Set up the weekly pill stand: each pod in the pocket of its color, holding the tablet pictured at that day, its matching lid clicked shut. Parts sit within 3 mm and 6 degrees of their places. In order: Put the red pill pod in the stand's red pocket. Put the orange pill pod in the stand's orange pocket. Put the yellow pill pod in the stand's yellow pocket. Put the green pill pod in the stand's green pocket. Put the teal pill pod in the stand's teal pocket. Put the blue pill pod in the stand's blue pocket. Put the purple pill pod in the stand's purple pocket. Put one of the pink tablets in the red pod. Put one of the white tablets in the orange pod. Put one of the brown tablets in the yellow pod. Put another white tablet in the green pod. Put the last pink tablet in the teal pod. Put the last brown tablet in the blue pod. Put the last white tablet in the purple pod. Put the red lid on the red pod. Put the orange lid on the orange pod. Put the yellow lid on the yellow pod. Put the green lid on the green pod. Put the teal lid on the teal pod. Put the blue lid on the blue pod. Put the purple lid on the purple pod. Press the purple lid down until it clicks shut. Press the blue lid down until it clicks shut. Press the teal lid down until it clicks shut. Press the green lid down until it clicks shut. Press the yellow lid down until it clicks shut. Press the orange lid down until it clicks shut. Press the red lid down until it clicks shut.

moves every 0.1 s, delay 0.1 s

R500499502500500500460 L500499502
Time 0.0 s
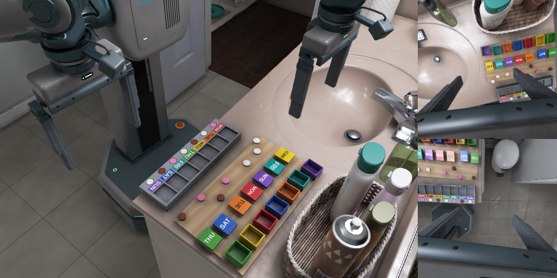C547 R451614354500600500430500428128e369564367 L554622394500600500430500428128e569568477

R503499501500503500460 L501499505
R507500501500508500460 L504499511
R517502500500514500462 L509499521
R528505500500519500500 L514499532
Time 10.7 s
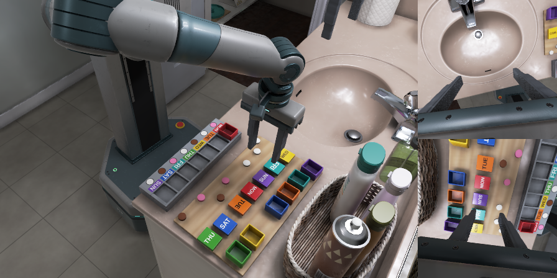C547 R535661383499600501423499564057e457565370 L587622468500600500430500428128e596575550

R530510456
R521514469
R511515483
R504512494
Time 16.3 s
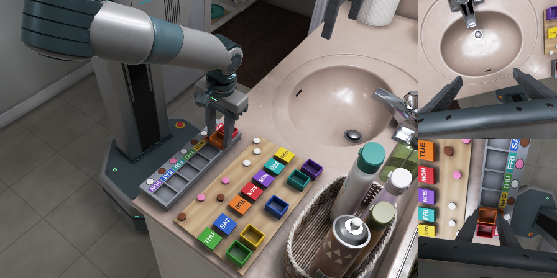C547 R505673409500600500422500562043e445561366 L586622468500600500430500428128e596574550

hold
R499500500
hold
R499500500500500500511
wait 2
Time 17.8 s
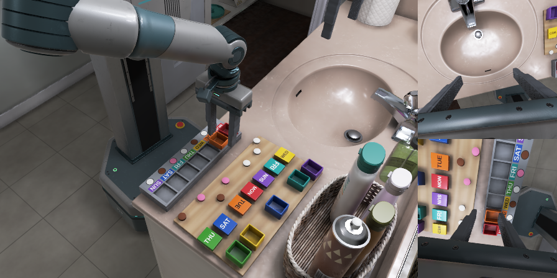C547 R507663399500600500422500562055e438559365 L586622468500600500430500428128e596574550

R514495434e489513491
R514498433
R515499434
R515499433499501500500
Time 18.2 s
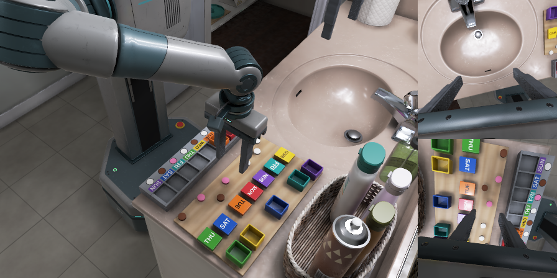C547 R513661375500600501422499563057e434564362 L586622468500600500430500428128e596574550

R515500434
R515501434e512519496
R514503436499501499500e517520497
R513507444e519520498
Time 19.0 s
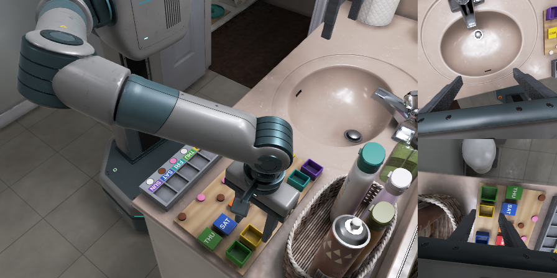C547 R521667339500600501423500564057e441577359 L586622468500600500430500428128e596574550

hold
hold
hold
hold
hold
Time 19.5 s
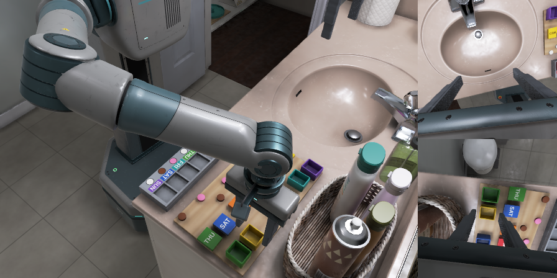C547 R522668339500600500423500564057e441577359 L586622468500600500430500428128e596574550

R499505501
R500511502
R499515502
R499514501
R499510501
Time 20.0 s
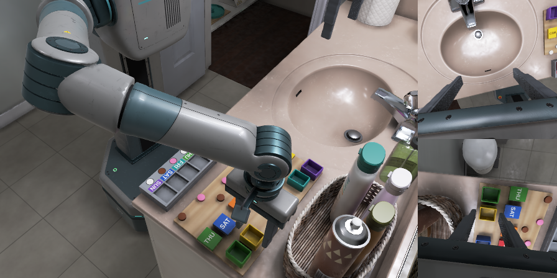C547 R522672339500600500423500564057e442580358 L586622468500600500430500428128e596574550

R499506501
hold
hold
R499499501500499500480
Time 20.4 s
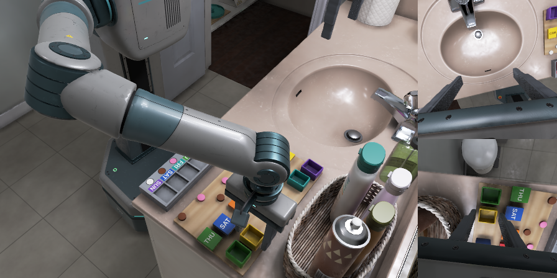C547 R522674339500600500423500564057e442581358 L586622468500600500430500428128e596574550

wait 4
R499499500500500500493
R499499500500500500504
hold
hold
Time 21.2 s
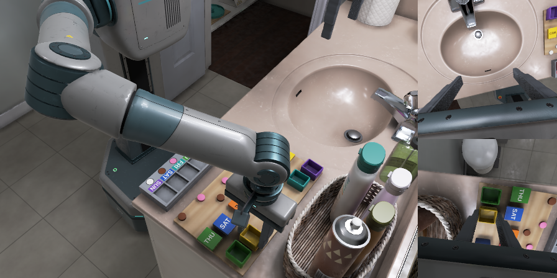C547 R522674339500600500423500563043e442581358 L586622468500600500430500428128e596574550

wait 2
R499492501
R499483502
R496469510
R491461521e490474505
R485465538
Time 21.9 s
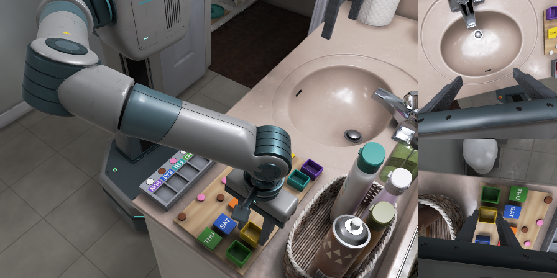C547 R521668341500600500423500563043e439575359 L587622468500600500430500428128e596574550

R479475552
R476488561
R474495563
R474499564501499501500e488485503
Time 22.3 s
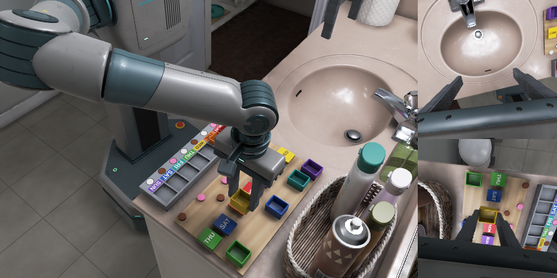C547 R513659362501600499423501563043e431566360 L586622468500600500430500428128e595575550

R474500565e492484505
R474500566e496484506
R475501565501499500500e499486506
R476504562e504488506
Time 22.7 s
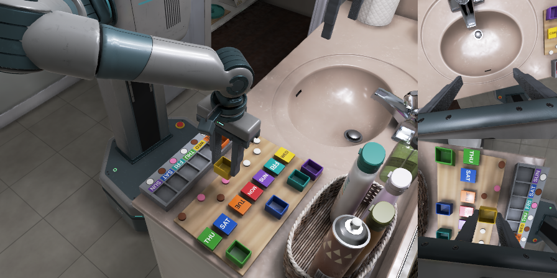C547 R505660382500600499422501563043e428560362 L586622468500600500430500428128e596574550

R478508556
R484513540
R491515523
R496512509
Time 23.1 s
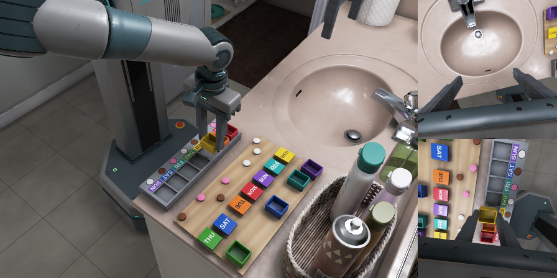C547 R498663399500600499422501562043e431558364 L586622468500600500430500428128e596574550

hold
hold
hold
R499505500
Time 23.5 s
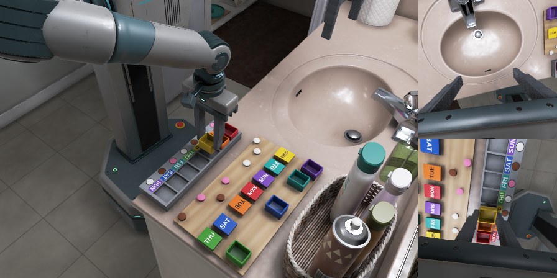C547 R498665401500600500422500562043e432559363 L586622468500600500430500428128e596574550

R499511500
R499515500
R499514500e504515494
R499512500e503518493
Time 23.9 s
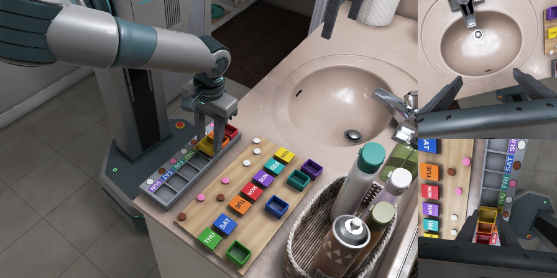C547 R498669400500600500422500562043e433562362 L587622468500600500430500428128e596574550

R499510500e502519493
R499506500
hold
hold
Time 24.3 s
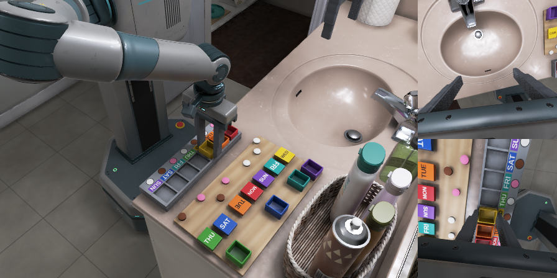C547 R498672400500600500422500562043e433566360 L586622468500600500430500428128e596574550

R499500501
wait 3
R499500500500500500511
hold
hold
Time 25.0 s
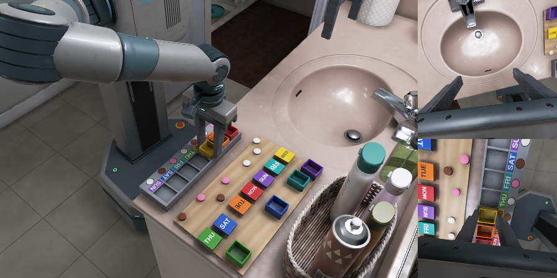C547 R498673400500600500422500562054e433566360 L586622468500600500430500428128e596574550

hold
R499496501
R499491501
R500483496
R502474488
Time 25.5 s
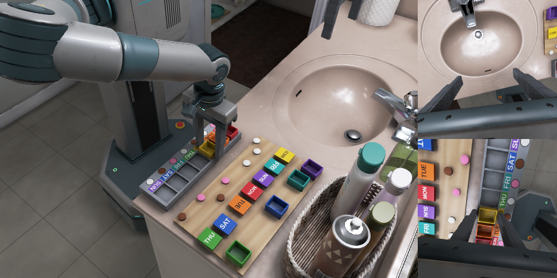C547 R498671400500600500422500562054e432565361 L587622468500600500430500428128e596574550

R505472474
R509477457500501500500
R511486443500501500503e485506495
R513493435e490510494
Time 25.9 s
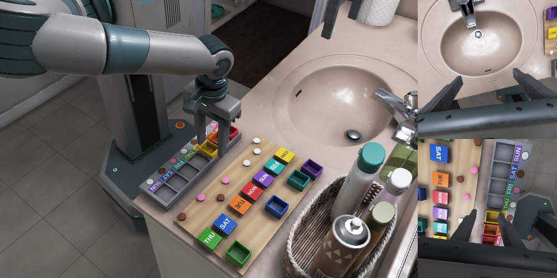C547 R500662390500600500422500563054e426565360 L586622468500600500430500428128e596574550

R513497433e495512494
R513499433e501515494
R513499434499501500500e505516495
R514499434e510516496
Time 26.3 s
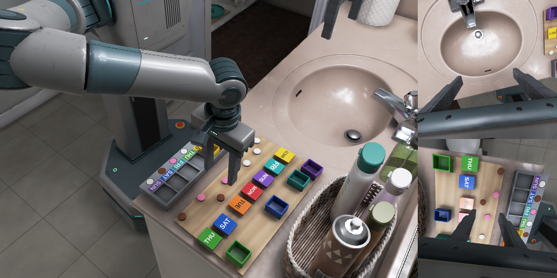C547 R506661366500600501422499563057e425569358 L586622468500600500430500428128e596574550

R514500433e515516497
R514501433e520517498
R512505439e523518499
R511510448
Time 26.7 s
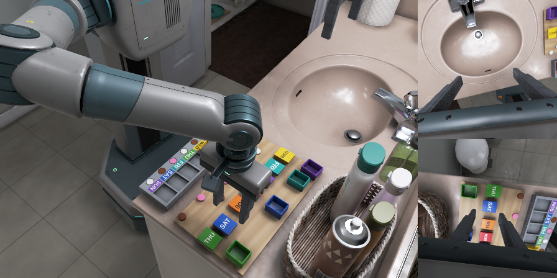C547 R511662342500600501423499563057e430575357 L586622468500600500430500428128e596574550

R508514463
R505516480
R502512493
R500507500
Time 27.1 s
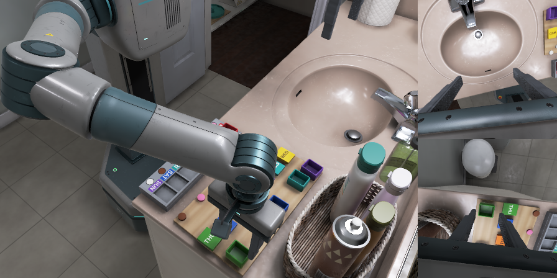C547 R514667330500600500423499563057e435580356 L586622468500600500430500428128e595574550

hold
R499500501
hold
hold
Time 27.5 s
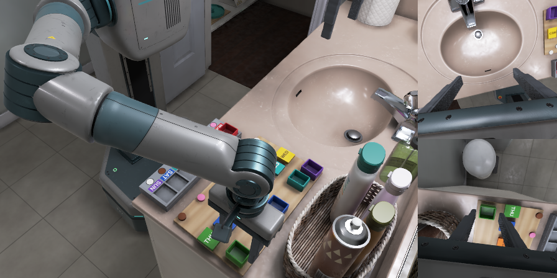C547 R514668330500600500423500563057e435580356 L586622468500600500430500428128e596574550

R500505500500501500500
R500511501
R500515501500501500500
R500514501
R499510500
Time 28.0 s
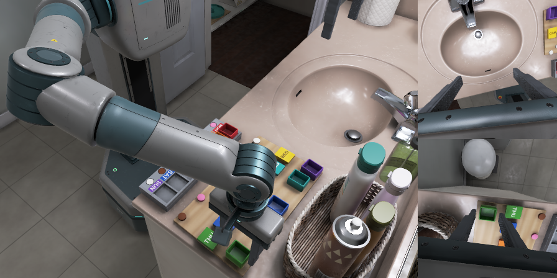C547 R514673330500600500423500564057e435583356 L586622468500600500430500428128e595574550

hold
R499502501
hold
R499500501500500500480
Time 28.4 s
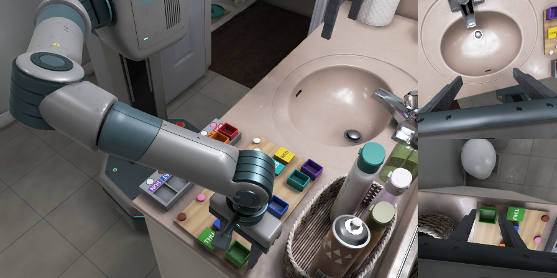C547 R514674330500600500423500564057e436584356 L586622468500600500430500428128e595574550

hold
hold
hold
R499499501500500499493
R499499501500500500504
